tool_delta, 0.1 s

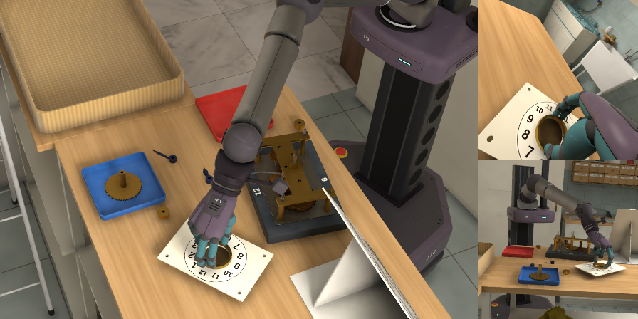R 12 1321 954, 0 100 -1, -50 0 -87, 48, tips 15 15 125, 24 76 126, 7 81 126, -10 43 57, -22 42 52. Camera 1363, 3 74 67, 100 -4 0

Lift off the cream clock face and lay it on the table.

R499500515499500500485t503531492i498487498m500485496r500500500l500500500
